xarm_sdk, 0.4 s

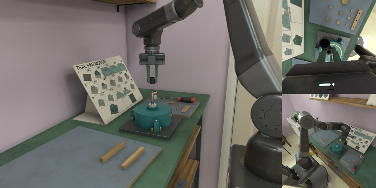R 525 -254 188, 0 0 -100, -96 -28 0, 22. Base. Camera 187 648 403, 39 -88 -28, -92 -40 -3
arm.set_servo_cartesian([524.8, -253.6, 188.3, -179.9, -0.1, -73.8])
arm.set_gripper_position(167)
base.move(0.0, 0.0, 0.0)

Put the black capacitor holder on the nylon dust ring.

arm.set_servo_cartesian([500.1, -185.0, 197.1, -180.0, 0.2, -108.4])
arm.set_gripper_position(2)
base.move(-0.1, 0.0, 0.0)
